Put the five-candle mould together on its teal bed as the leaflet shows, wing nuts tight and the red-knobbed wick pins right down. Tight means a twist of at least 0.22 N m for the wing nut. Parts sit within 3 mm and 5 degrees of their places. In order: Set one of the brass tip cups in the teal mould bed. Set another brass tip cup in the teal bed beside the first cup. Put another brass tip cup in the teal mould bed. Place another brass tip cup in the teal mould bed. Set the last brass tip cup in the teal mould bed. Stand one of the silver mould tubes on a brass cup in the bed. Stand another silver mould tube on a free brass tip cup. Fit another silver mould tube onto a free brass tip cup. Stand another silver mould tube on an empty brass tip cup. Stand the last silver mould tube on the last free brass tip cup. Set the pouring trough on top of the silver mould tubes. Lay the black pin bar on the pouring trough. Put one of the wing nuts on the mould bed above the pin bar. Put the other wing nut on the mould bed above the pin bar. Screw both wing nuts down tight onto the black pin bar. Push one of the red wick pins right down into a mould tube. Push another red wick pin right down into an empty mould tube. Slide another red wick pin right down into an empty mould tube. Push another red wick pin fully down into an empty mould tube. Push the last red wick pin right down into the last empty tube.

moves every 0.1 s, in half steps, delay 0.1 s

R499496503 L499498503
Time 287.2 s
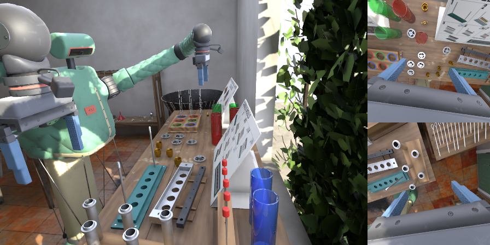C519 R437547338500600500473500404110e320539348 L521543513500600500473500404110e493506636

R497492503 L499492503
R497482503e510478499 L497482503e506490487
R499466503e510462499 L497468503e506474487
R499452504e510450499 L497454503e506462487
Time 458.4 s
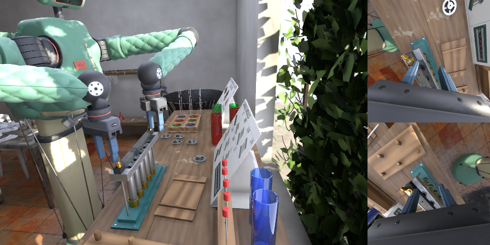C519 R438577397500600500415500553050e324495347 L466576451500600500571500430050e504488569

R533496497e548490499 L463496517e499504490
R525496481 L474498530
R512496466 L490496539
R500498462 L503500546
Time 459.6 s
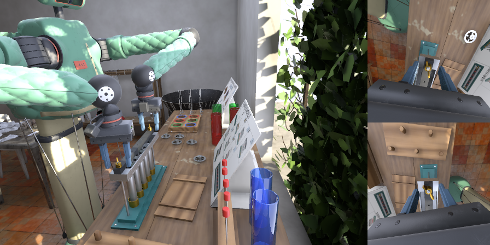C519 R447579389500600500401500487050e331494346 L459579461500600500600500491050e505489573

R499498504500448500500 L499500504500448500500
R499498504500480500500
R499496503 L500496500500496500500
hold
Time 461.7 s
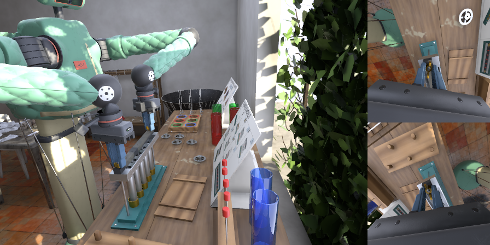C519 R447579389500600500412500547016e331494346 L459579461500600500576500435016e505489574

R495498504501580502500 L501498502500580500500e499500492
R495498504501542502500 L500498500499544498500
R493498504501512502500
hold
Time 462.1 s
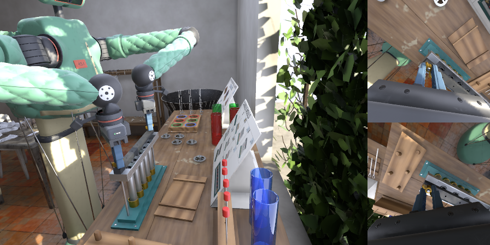C519 R447579389501600500449501586015e331493346 L459579461500600500532500405015e505487573

hold
R493498504501544502500 L501498502500522500500
R493498504501588502500 L501498502500542500500
R494498506503604501500 L501498502499548498500
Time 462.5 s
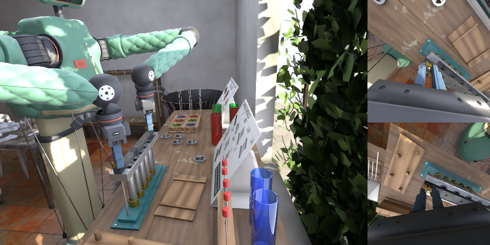C519 R447579389501600500453501588015e331493346 L459579461500600500530500404015e505487573

R494498506503600501500e515500501 L501498502499546498500
R494498506503568501500e517496501 L501498502500534500500
hold
hold
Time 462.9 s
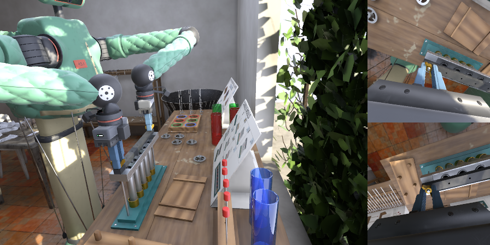C519 R447579388501600499523501597016e331493346 L459579461500600500499500400016e505487573

hold
R494498508503526501500
R494498508503550501500
R494498508503558501500
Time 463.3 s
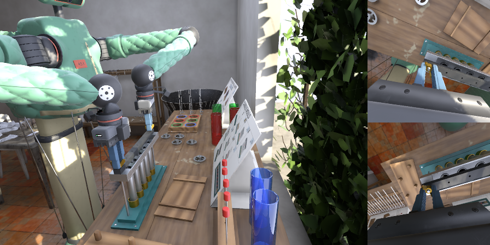C519 R447579388501600499526501596016e331493346 L459579461500600500498500400016e505487573

R494498508504556501500
R494498508504536501500
R494498508503516501500
hold
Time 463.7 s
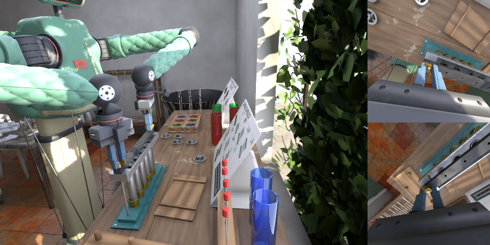C519 R447579388500600499561501580017e331493346 L459579461500600500498500400016e505487573

hold
R494498508504542501500 L501498502499542498500
R494498508504572499500 L501498502499574498500
R494498508502558499500e511496501 L501498502500560500500
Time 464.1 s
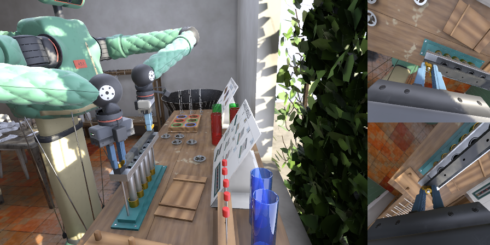C519 R447579388500600499569501573017e332494346 L459579461500600500489500401016e505487573

L501498502500526500500
hold
hold
R496498508503506501534 L501498502499512498534
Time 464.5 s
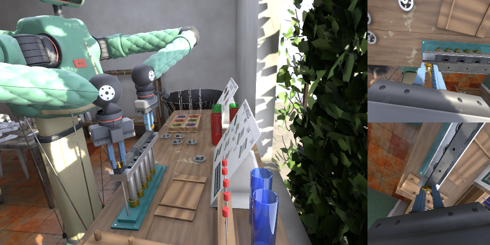C519 R447579388500600499584501555017e332493346 L459579461499600500467500405017e505487573

hold
hold
hold
hold
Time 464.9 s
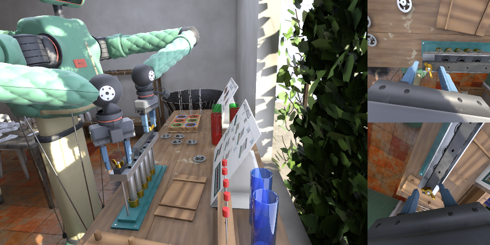C519 R447579389500600500585501553051e332493346 L459579461500600500464500407050e505487573

hold
R497476503e502510499 L499480503500500500500
R501456504499498498500 L499460509500498500500
R514442504499488498500 L502446537500492500500
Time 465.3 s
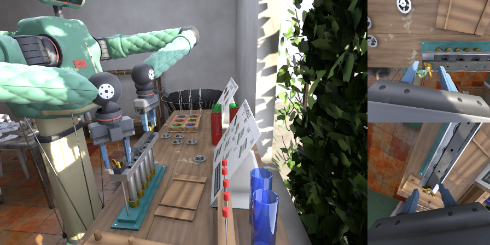C519 R447576389500600500585500553051e331494346 L459577461500600500463500407050e505487573

R530442502500476500490 L506444570500484500500
R543462502500466500500 L514458599500476500500
R549486501500464500500 L515472609500472500500
R550496498500462500500 L514478611501472502500e501484605
